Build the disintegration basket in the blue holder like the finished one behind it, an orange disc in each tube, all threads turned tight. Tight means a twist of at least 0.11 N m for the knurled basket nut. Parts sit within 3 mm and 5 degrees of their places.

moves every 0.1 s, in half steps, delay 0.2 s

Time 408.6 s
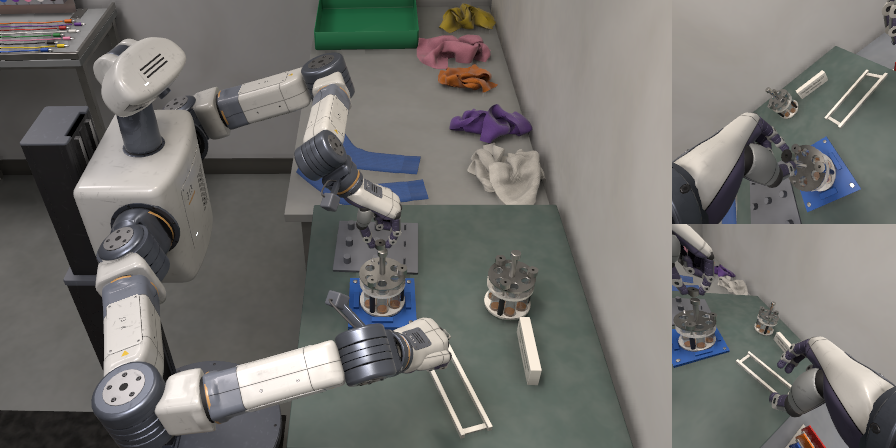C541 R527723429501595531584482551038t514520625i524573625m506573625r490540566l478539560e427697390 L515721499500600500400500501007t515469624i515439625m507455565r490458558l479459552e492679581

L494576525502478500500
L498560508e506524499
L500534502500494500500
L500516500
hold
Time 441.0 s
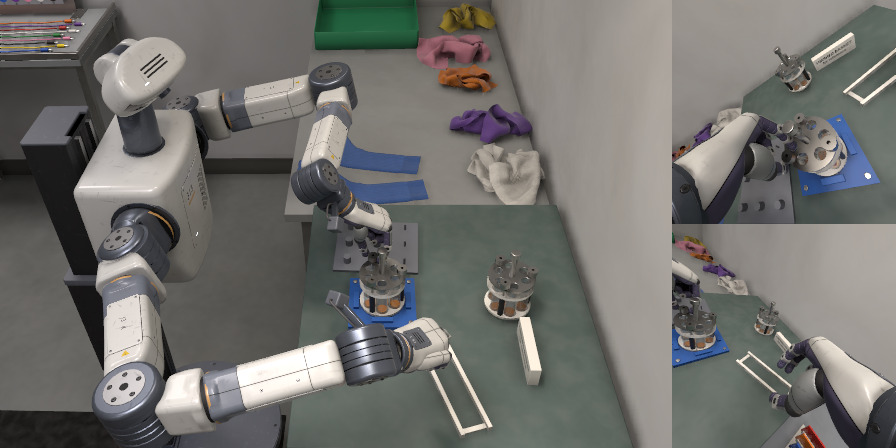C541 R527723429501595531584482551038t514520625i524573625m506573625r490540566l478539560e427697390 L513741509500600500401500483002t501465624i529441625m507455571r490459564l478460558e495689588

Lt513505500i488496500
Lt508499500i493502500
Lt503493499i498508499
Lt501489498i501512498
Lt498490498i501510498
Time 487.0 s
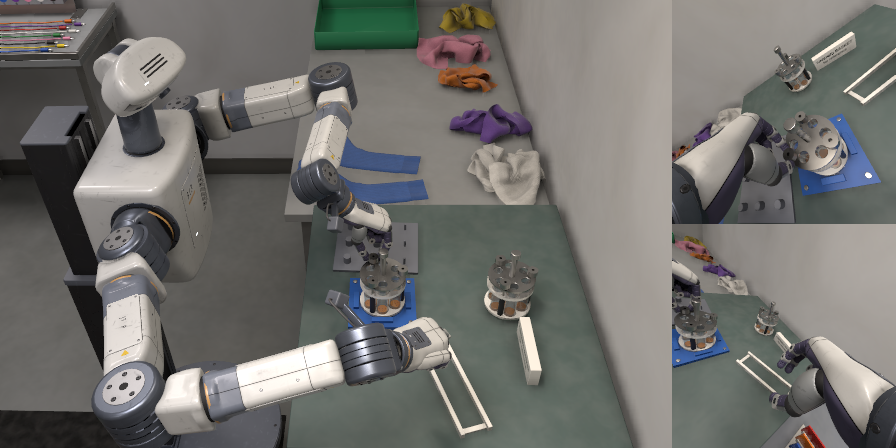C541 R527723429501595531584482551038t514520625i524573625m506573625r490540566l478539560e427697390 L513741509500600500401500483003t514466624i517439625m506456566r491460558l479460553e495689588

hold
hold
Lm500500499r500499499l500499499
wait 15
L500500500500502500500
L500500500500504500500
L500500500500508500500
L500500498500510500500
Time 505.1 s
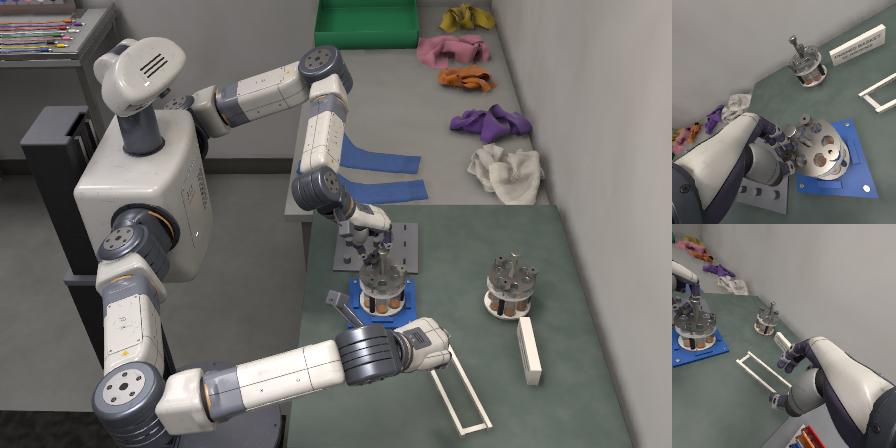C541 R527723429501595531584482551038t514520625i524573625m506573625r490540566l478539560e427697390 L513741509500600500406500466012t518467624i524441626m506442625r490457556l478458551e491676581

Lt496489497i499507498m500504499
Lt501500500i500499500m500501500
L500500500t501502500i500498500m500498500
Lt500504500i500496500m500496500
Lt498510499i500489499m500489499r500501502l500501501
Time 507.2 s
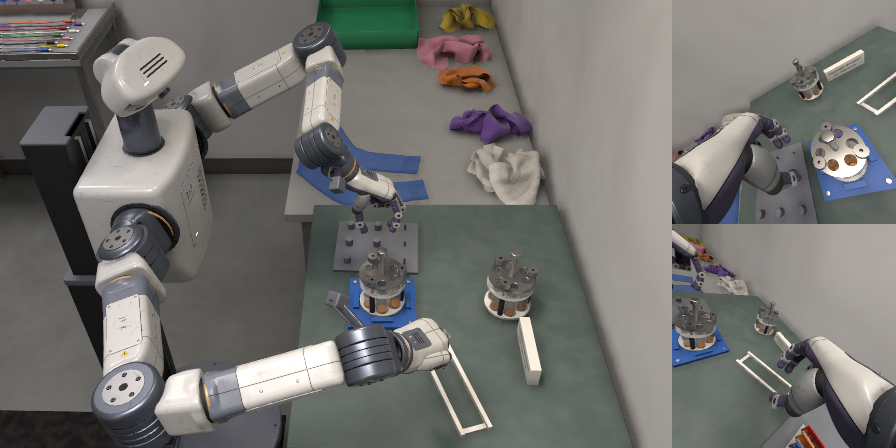C541 R527723429501595531584482551038t514520625i524573625m506573625r490540566l478539560e427697390 L517728520502600493401502489042t515481624i524424626m506425626r490460566l478461560e487672604

L530480593487540495500
L530480595489540495500
L531482595489538495500
L531484595489538493500
L532488593489538493500
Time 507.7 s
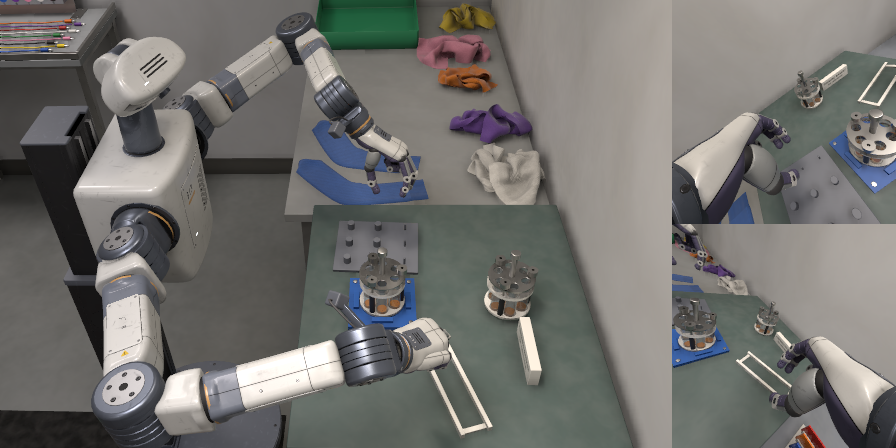C541 R527723429501595531584482551038t514520625i524573625m506573625r490540566l478539560e427697390 L524722542503598482403507522042t515481624i524424626m506425626r490460566l478461560e474681637

L528494591489538493500
L528506582489536495500
L523518563491530496500e467528527
L512524536495520497500e482520514
L505520515498510498500e492512506
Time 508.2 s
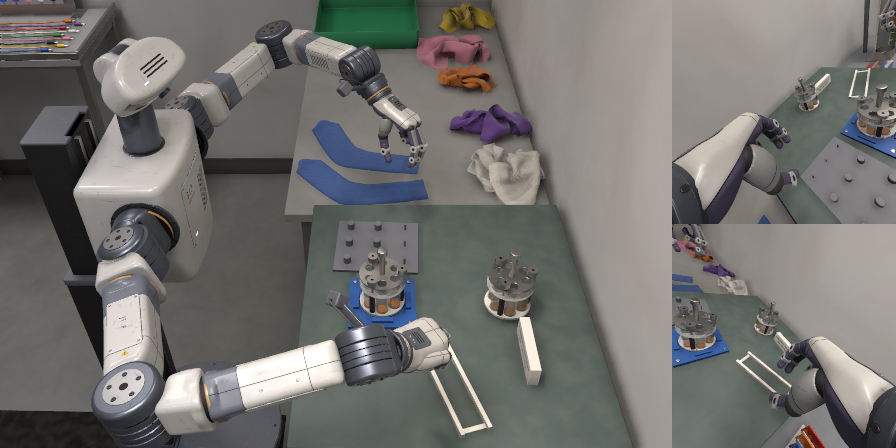C541 R527723429501595531584482551038t514520625i524573625m506573625r490540566l478539560e427697390 L531719565500596472415515550042t515481624i524424626m506425626r490460566l478461560e459693654

hold
L500502500
hold
hold
hold
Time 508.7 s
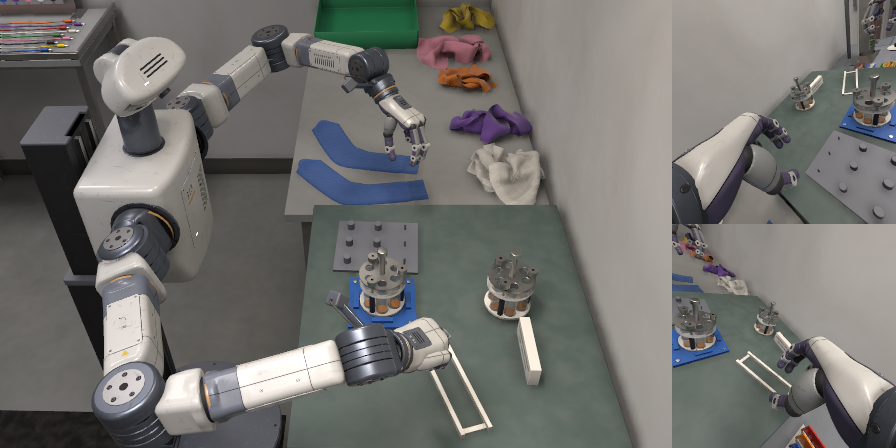C541 R527723429501595531584482551038t514520625i524573625m506573625r490540566l478539560e427697390 L533723570499595469420518558042t515481624i524424626m506425626r490460566l478461560e456696656

L500500500500502500500
hold
hold
hold
hold
hold
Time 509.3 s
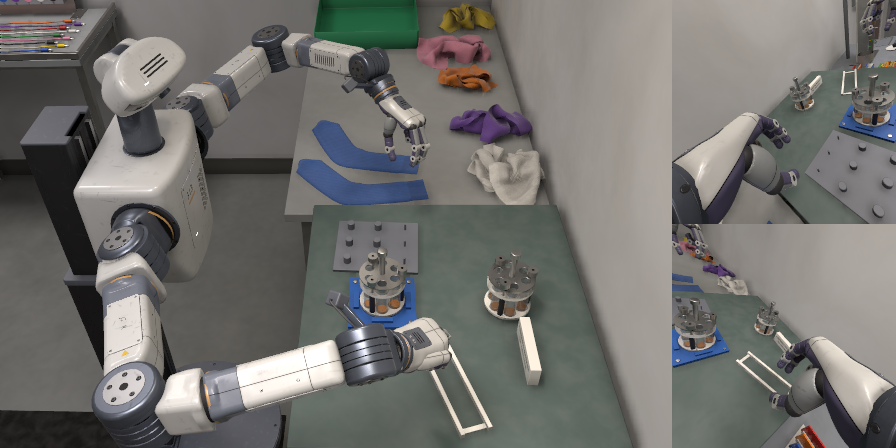C541 R527723429501595531584482551038t514520625i524573625m506573625r490540566l478539560e427697390 L533723570499595469421518558042t515481624i524424626m506425626r490460566l478461560e456696656

hold
hold
hold
hold
hold
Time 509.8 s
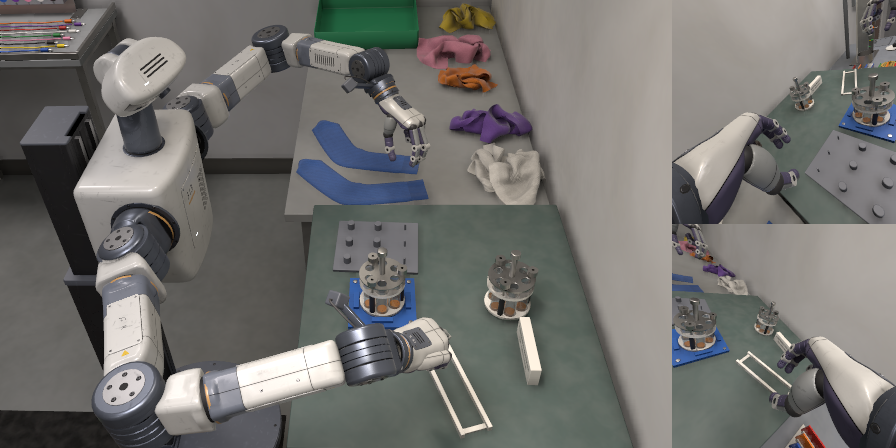C541 R527723429501595531584482551038t514520625i524573625m506573625r490540566l478539560e427697390 L533723570499595469421518558042t515481624i524424626m506425626r490460566l478461560e456696656

done
